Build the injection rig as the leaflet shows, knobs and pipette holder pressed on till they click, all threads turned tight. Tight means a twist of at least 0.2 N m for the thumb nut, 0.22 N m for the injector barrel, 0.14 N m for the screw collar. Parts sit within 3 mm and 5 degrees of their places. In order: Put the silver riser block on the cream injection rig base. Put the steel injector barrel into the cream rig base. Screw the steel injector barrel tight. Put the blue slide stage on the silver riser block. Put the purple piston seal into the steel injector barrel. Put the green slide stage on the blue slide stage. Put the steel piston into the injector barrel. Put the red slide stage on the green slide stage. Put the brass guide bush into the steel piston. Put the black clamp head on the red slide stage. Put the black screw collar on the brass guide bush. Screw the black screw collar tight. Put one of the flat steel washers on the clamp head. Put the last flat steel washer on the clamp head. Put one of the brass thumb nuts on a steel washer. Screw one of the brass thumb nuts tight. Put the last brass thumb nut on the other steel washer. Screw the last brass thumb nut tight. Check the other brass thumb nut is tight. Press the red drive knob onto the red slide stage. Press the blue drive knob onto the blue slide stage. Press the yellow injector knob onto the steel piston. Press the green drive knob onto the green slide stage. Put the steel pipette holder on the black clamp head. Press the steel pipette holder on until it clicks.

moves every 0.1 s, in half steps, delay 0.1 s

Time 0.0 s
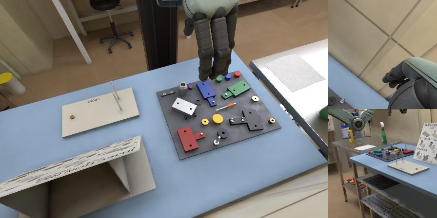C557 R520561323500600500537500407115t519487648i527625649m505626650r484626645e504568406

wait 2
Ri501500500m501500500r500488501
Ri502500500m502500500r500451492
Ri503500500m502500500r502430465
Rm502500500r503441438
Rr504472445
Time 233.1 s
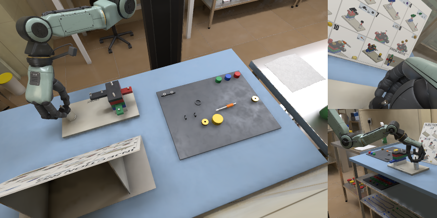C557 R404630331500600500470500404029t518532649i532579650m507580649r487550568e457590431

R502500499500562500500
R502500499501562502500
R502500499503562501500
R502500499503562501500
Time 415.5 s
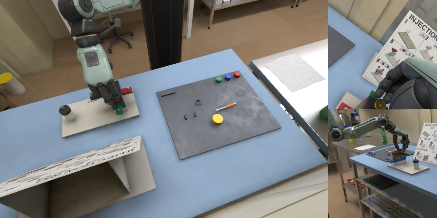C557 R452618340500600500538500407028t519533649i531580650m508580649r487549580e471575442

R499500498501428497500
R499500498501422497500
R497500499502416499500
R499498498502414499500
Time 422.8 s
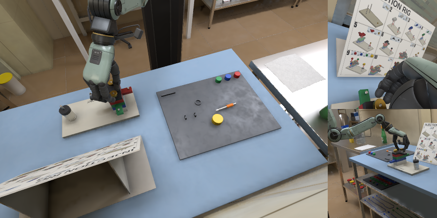C557 R453619340500600500473500404028t519532649i531580650m508580649r487549580e479578451

R497500499501442497500
R497500499501440497500
R498500501499438498500
R497500499499436498500
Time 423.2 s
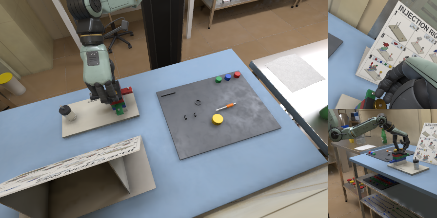C557 R452618340499600500519500402028t519532649i531580650m508580649r487549580e474576446

R499500498501432497500
R500500500502428499500
R498500501502424499500
R499500498502420499500
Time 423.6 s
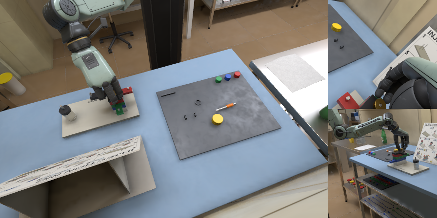C557 R452619340499600500567500426028t519532649i531580650m508580649r487549580e465571433

R499498498502416499500
R499498498502414499500
R499498498502416499500
R500498500502430499500
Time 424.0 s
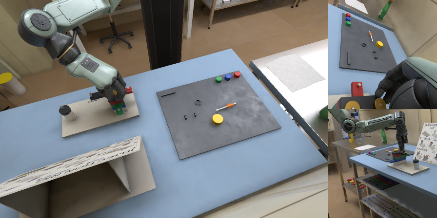C557 R452619339500600499598500482028t519532649i531580650m508580649r487549580e458560415

R503498501502462499500
R501498502
hold
hold
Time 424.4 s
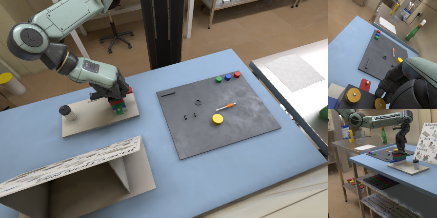C557 R452619339500600499600500507028t519532649i531580650m508580649r487549580e457556410

hold
Rt500501500i500499500
Rt500504500i500495500m500496500
Rt500505500
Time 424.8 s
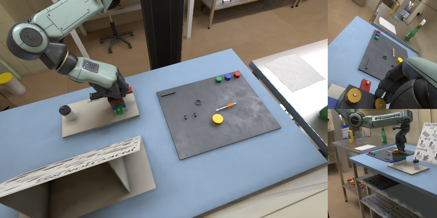C557 R452619339500600500600500506027t519533649i531579650m508579649r487549580e457556410

Ri500495500m500496500
Rt500504500i500499500m500496500
Rt500501500m500496500
Rt500499500m500496500
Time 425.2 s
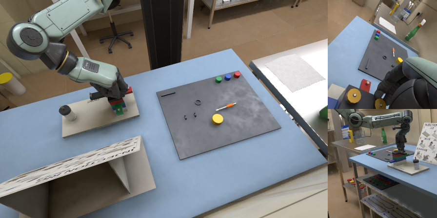C557 R452618339500600500600500506019t519537649i531576650m508575650r487549580e457556410

Rt501505499i499495499m500499499r500500499
Rt501512497i499492498m500497498r500500496
Ri499493498
R500500500500502500500t501512496i499493498m500496498r500500496
R500500500500530500500m499495498r500500497
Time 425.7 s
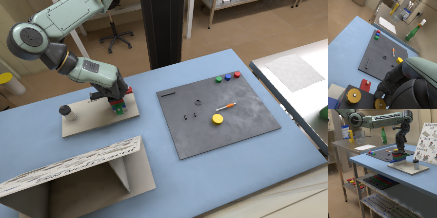C557 R452618339500600500600500506016t519538648i531574650m508574649r487549576e457556410

R500500500500564500500r500500497
R501500502500580500500t502512497r500500497
R501500502500586500500t502514496i498492497m500495498r500501497
R501500502500586500500t502516495i498491497m500494498r500501497
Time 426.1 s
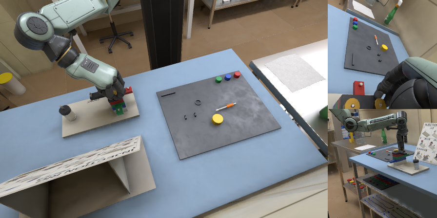C557 R452619339500600500591500459016t519539648i532574650m507573649r487549572e462567426

R500500500500582500500r500501497
R500500500498578501500r500501497
R501500502498576501500
R503500501498570501500
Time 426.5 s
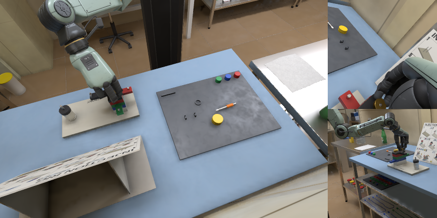C557 R452619340501600500549500413015t519539648i531574650m508573649r487550568e470575441

R502500499501564502500r500501499
R502500499501562502500
R502500499499560503500
R502500499498560501500
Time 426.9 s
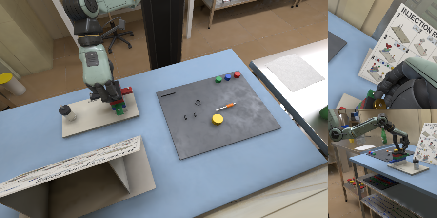C557 R452619340501600500501500400015t519539648i531574650m508573649r487551567e477578450

R500500500500558500500
R500500500501558502500
R502500499501558502500
R502500499501558502500
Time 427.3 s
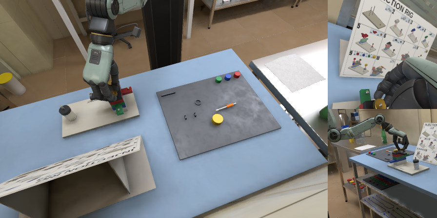C557 R452619340500600500457500410015t519539648i531574650m508573649r487552567e480578451

R499500498502560499500
R499500498502562499500
R501500497503564501500
R501500497503566501500
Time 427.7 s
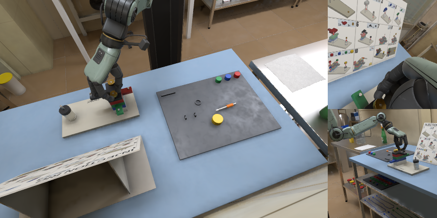C557 R453619340500600499420500440015t519539648i531574650m508572649r487552567e482577445

R499500498502570499500
R499500498502576499500
R499500498503580501500
R499500498503582501500
